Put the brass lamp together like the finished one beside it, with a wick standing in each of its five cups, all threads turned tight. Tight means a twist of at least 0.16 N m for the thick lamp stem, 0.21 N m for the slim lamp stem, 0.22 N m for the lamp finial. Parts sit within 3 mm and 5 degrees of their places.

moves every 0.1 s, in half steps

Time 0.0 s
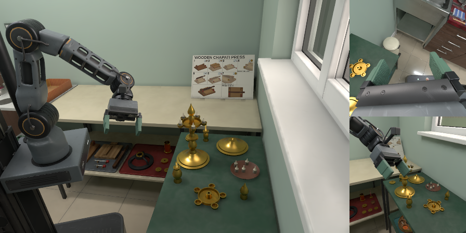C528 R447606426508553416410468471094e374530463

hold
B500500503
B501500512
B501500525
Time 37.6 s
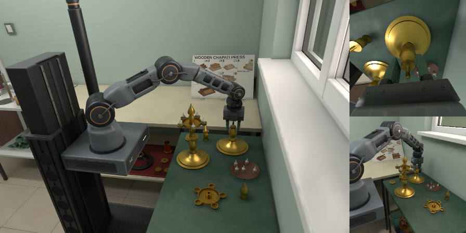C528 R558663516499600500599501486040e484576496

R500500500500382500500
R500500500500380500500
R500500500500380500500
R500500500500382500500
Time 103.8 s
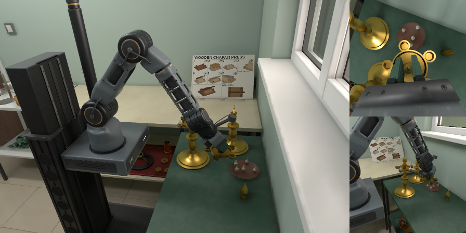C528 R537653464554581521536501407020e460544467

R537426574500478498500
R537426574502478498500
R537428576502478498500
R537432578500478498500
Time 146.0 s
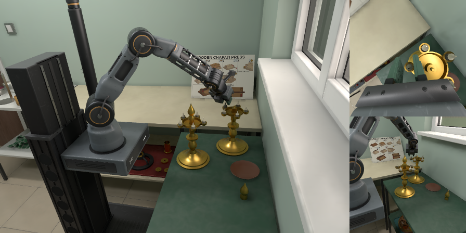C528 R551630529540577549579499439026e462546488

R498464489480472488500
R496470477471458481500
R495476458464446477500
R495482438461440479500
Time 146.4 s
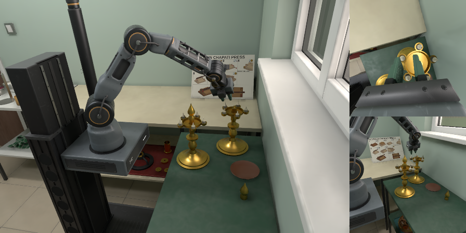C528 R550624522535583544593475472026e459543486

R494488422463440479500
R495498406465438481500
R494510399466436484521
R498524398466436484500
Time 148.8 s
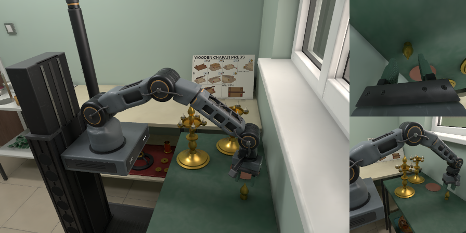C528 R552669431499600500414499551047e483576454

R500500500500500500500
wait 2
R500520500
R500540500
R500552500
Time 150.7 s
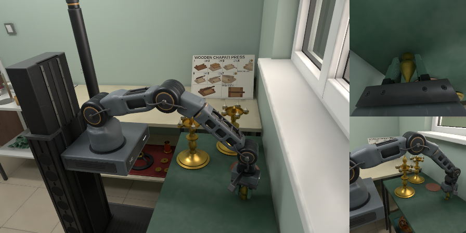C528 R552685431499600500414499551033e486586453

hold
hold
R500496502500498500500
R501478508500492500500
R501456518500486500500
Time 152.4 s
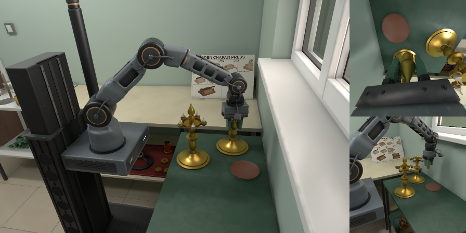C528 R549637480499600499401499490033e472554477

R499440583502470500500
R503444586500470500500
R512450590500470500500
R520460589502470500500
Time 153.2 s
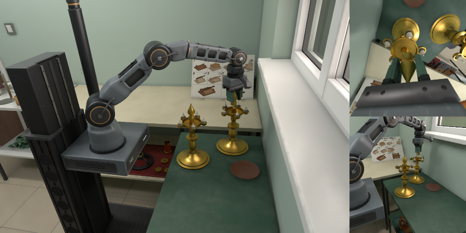C528 R557623514499600499413499450033e475560492

R510504522502490500500
R506504511500494500500
R504504503500496500500
hold
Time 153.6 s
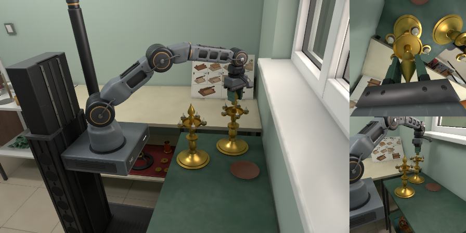C528 R558624516499600500416499446033e477563494

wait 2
R500500500
R500504500
R500506500
R498508500
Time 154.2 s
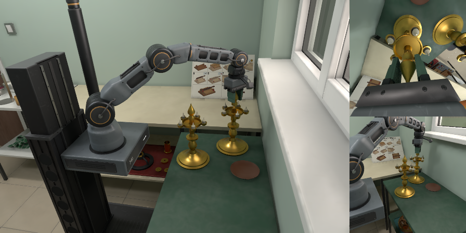C528 R558625516499600500416499446033e477563494

R498508500
R500508500
R500508500
R500508500
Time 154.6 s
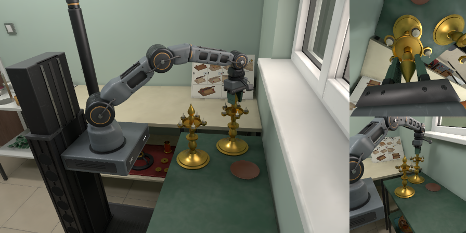C528 R558627516499600500416499446033e478564494

R500506500
R500504500
hold
hold
R500498500
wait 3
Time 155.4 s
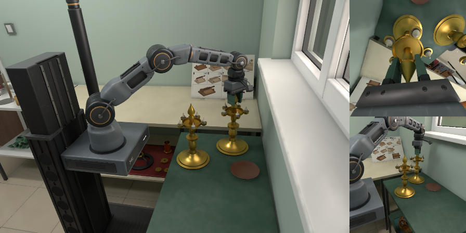C528 R558628516499600500416499446033e478564494

R500500500500550500500
R500502500500600500500
R500502500500616500500
R500502500500618500500
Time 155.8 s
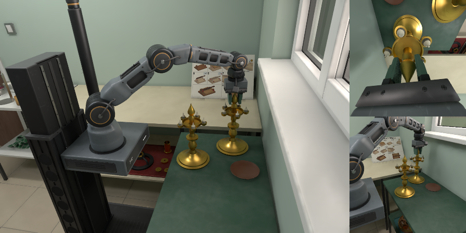C528 R558628516499600500401499513033e478564494

R500502500500618500500
R500502500500618500500
R500502500500618500500
R500502500500618500500
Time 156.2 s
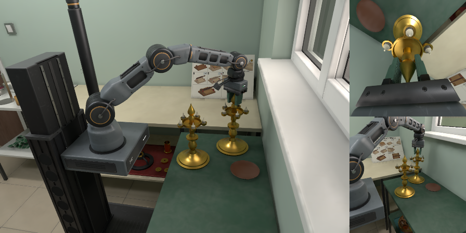C528 R558628516500600500439500579033e477564494

R500502500500618500500
R500502500500620500500
R500502500500618500500
R500502500500618502500
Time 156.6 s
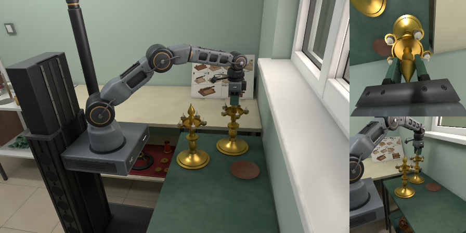C528 R558628516500600500535500594033e477563494

R500502500500618502500
R500502498500620500500
R500502498500620500500
R500502500500618500500
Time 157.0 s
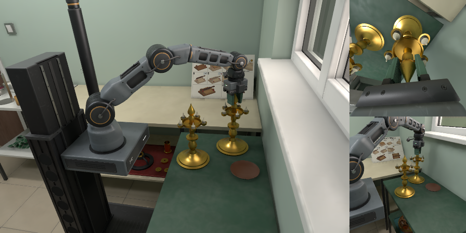C528 R558628516500600500591500541033e477564494

R500502500500618500500
R500502500500620500500
R500502500500618500500
R500504500500610500510
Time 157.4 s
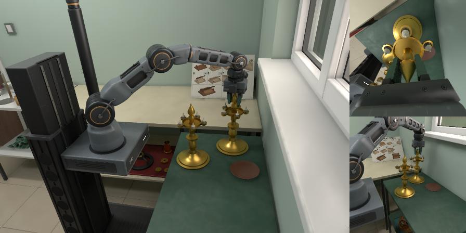C528 R558628516500600500584500446033e477564494

R500504500500570500500
hold
hold
hold
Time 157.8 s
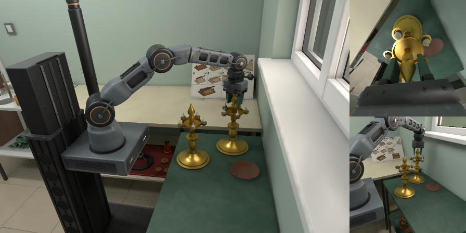C528 R558629516500600500571500430043e478564494

hold
R500498498500492500500
R500500498500450500500
R500500500500406500500
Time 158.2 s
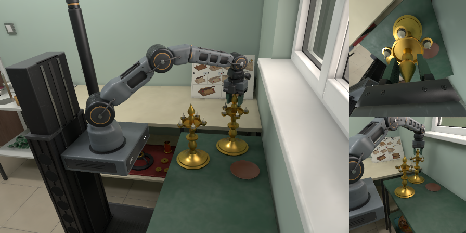C528 R558629516500600500587500451043e478564494

R500498500500386500500
R500498500500382500500
R500500500500380500500
R500500500500382500500
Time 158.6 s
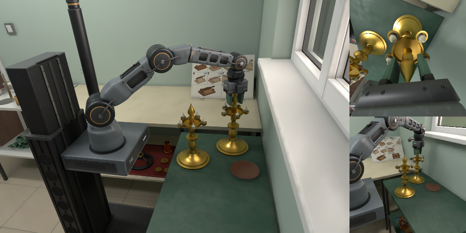C528 R558629516500600500593500537043e478564494

R500500500500382500500
R500500500500382500500
R500500500500382500500
R498500500500382500500
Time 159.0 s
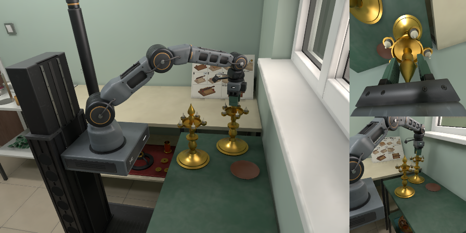C528 R558629516500600500530500596043e478564494

R498500500500380500500
R500500500500382500500
R500500500500382500500
R500500500500382500500
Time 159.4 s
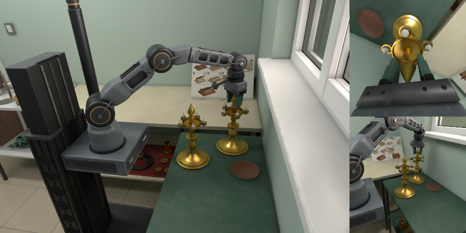C528 R558629516499600500443500582043e477564494

R500500498500382500500
R500500498500382500500
R500500500500382500500
R500500500500386500500
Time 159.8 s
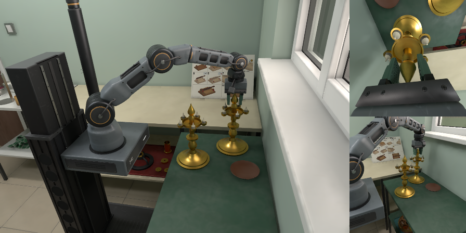C528 R558629516499600500400499508043e478564494

R500500500500410500500
R500500500500440498483
R500498500500470498500
hold
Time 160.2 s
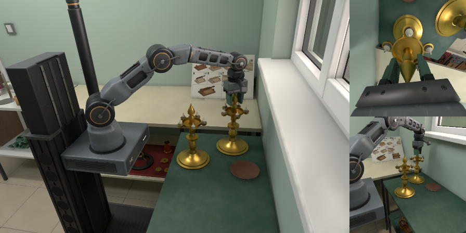C528 R558629516500600500405500470043e477564494

hold
hold
hold
hold
hold
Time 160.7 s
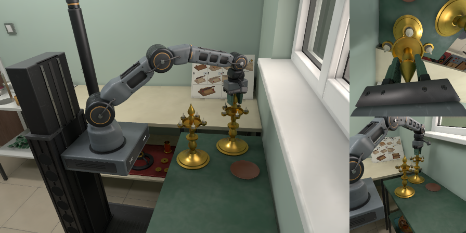C528 R558629516500600500405500470033e477564494

R500500500500508500500
R500502500500550500490
R500502500500594500500
R500502500500614500500
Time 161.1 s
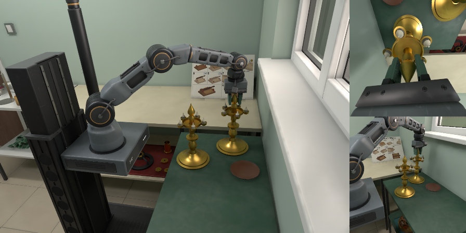C528 R558629516500600500401500517033e478564494

R500502500500618500500
R500502500500618500500
R500502500500620500500
R500502500500618500500
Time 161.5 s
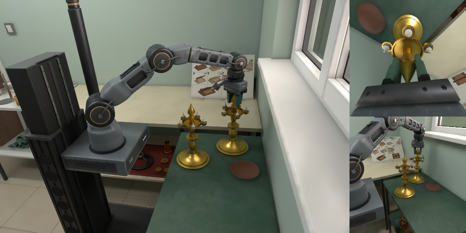C528 R558629516500600500452500588033e477564494

R500502500500618500500
R500502500500618500500
R500502500500618500500
R500502500500618500500
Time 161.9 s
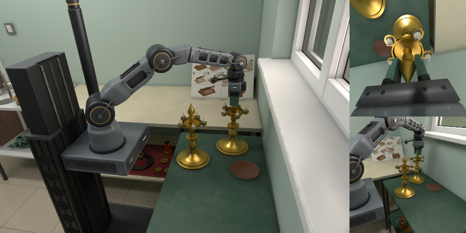C528 R558629516500600499538501592033e477564494

R500502500500620500500
R500502500500620500500
R500502498500618500500
R500502498500618500500
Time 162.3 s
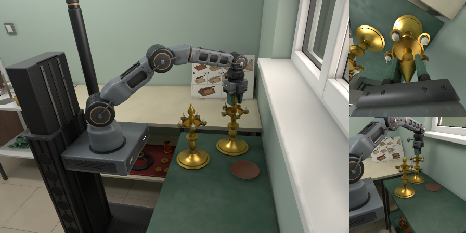C528 R558629516499600499596501527033e478564494

R500502498500618500500
R500502500500618500500
R500502500500614500500
R500502500500590500500
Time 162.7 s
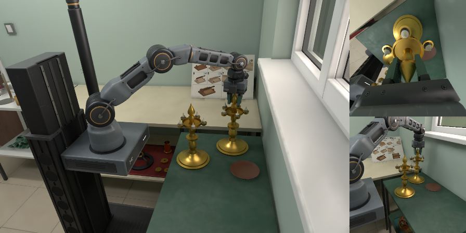C528 R558629516499600500584500446033e478564494

R500500498500560500500
R500500498500530500500
R500500500500510500500
hold
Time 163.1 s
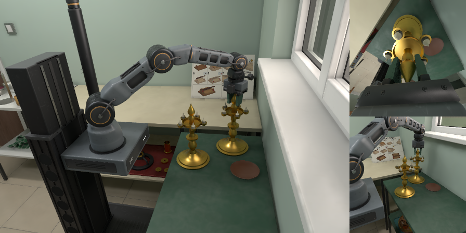C528 R558629516499600500571500430033e478564494

hold
R500500498500500500510
R500500498500500500509
hold
R500500500
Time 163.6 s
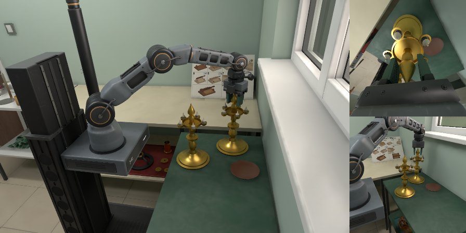C528 R558629516499600500571500430043e478564494

R500500500500490500500
R500500500500450500500
R500500500500406500500
R500500500500386500500
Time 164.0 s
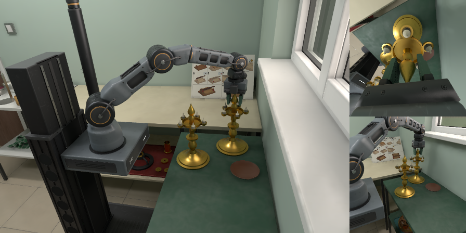C528 R558629516499600499595501470042e478564494

R500500500500382500500
R500500500502380500500
R500500500502380500500
R500500500500382500500
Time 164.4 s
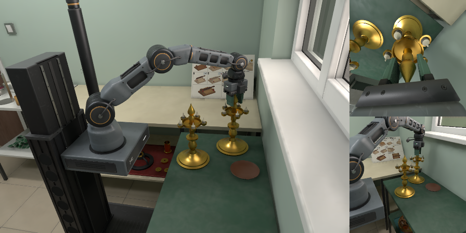C528 R558629516499600500588501547042e478564494

R500500500500382500500
R498498500500382500500
R500500500500382500500
R500500500500382500500
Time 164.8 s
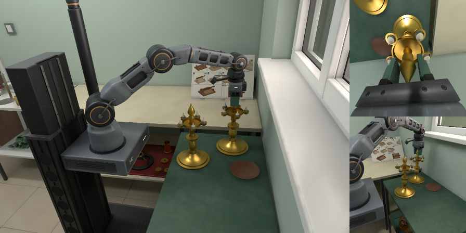C528 R558629516499600500507500600042e478564494

R500500500500382500500
R500498500500382500500
R500500500500380500500
R500502500500382500500
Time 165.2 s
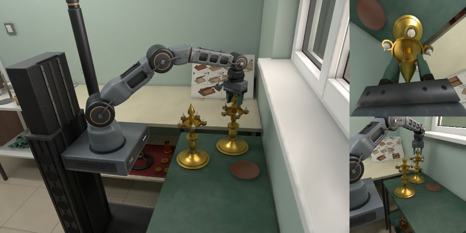C528 R558629516499600500427500568042e478564494

R500500500500382500500
R500498500500380500500
R500500500500386500500
R500500500500412500500
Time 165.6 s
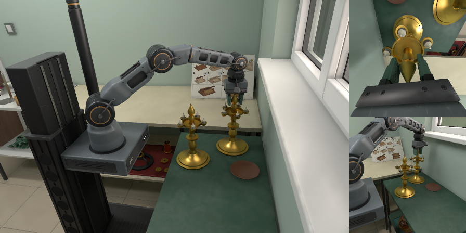C528 R558629516499600500401499489042e478564494

R500500500500440500483
R500500500500470500500
R500500498500490500500
hold
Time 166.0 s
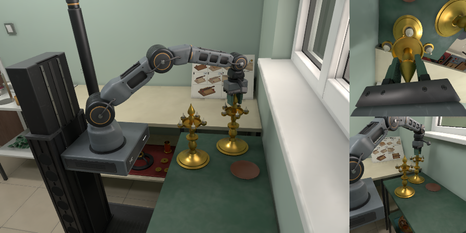C528 R558629516499600500405499469033e478564494

hold
R500500500
R500500500500510500500
R500500500500550500490
R500500500500594500500
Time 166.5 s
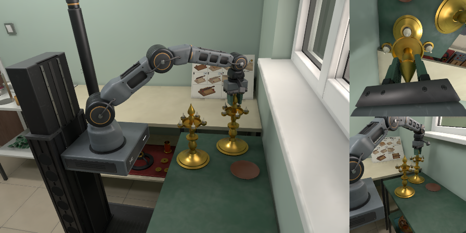C528 R558629516499600500401499485033e478564494

R500500500500614500500
R500500500500618500500
R500500498500620500500
R500500498500620500500
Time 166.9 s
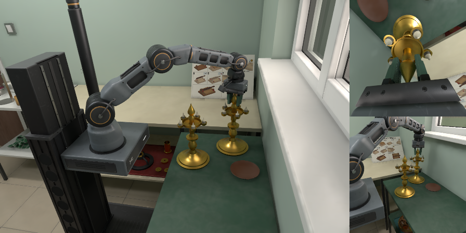C528 R558629516499600500426500567033e478564494

R500500500500618500500
R500500500500618500500
R500500500500618500500
R500500500500618500500
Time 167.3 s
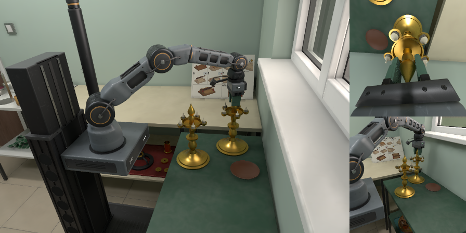C528 R558629516499600500506500600033e478564494

R500500500500618500500
R500500500500618500500
R500500500500618500500
R500500500500620500500
